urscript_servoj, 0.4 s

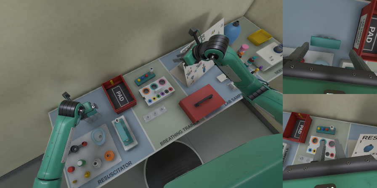R joints 31 30 -26 124 -142 92 17, 584 -164 336, 57 30 -76, 47 -89 0, 25. L joints 26 54 -34 105 -131 83 37, 575 390 170, 26 2 -96, 9 -100 1, 110. Torso joints 819. Base. Camera 234 160 895, 39 -12 -91, -40 -92 -5
servoj([0.5364, 0.5216, -0.4498, 2.1654, -2.4805, 1.6053, 0.3007]) # right
rq_move(197) # right
servoj([0.4599, 0.9381, -0.5932, 1.8277, -2.2798, 1.4506, 0.6431]) # left
rq_move(0) # left
set_torso([0.819])
set_base([0.000, 0.000, 0.0000])

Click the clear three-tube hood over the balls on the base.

servoj([0.4349, 0.9510, -0.5914, 1.8071, -2.2845, 1.4119, 0.6295]) # left
set_base([0.000, 0.000, -0.0001])
